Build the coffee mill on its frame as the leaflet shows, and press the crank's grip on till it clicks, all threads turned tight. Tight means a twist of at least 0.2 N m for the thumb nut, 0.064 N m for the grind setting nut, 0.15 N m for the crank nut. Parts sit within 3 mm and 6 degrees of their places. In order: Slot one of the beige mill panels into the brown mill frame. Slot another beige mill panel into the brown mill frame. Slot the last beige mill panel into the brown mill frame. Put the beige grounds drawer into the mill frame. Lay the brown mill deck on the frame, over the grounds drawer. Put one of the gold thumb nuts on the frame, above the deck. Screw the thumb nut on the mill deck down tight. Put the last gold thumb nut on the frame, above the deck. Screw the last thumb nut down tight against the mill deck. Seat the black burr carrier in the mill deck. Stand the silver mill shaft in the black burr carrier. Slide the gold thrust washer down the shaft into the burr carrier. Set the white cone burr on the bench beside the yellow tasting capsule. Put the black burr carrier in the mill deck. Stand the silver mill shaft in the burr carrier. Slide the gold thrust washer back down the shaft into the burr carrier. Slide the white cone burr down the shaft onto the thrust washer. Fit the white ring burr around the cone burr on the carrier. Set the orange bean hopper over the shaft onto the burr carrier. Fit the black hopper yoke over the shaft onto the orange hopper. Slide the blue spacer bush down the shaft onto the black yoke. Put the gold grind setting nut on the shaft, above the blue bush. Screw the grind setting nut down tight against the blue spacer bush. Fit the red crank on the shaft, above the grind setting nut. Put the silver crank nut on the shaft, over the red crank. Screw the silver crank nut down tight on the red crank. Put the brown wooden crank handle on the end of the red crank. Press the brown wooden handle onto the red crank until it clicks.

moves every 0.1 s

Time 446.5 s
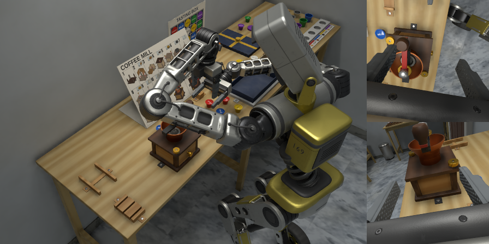C545 R516746527436517425424500565090e623734576 L513715505500600500569500427091e474683449

L451502485499493500500e495516467
L451503483499493500500e498514468
L452505482500493501500
L454508480500492501500
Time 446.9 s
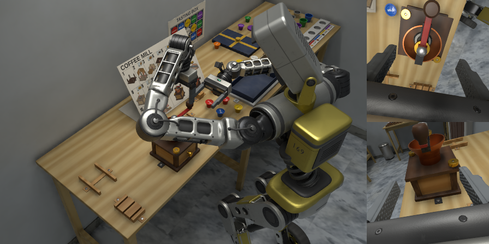C545 R516746527436518425424500565090e623734576 L492716498500600500576500435091e472690435

L455511478500491500500
L457512476500491500500
L461512476500491501500
L470510482500493501500
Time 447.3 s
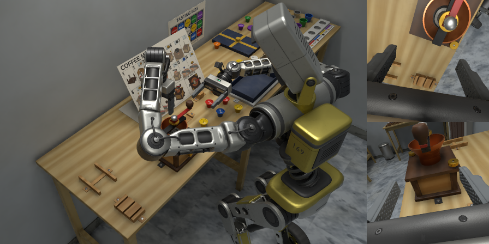C545 R516746527436518425424500565090e623734576 L473721488501600500584500446091e474698423

L480507488500496501500
L490503494499498500500
L497501498
hold
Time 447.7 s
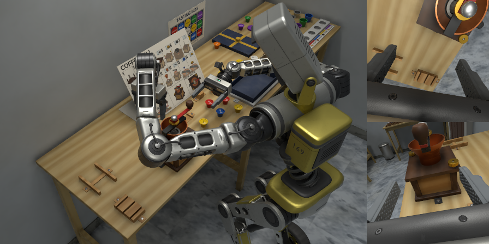C545 R516746527436518425424500565090e623734576 L467723485501600500586499450091e474699421

hold
hold
hold
hold
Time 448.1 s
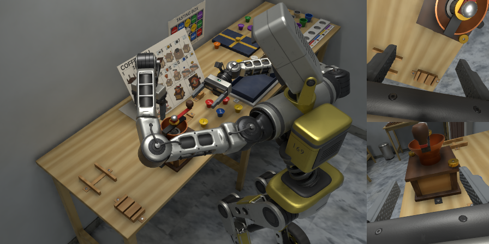C545 R516746527436518425424500565090e623734576 L467723485501600500586499450091e474699421

hold
hold
hold
hold
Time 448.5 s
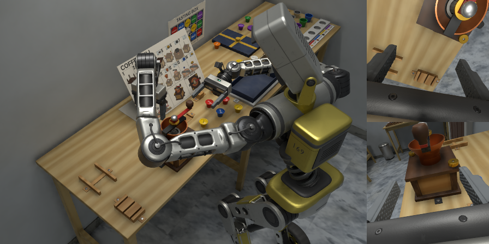C545 R516746527436518425424500565090e623734576 L467723485501600500586499450091e474699421

done
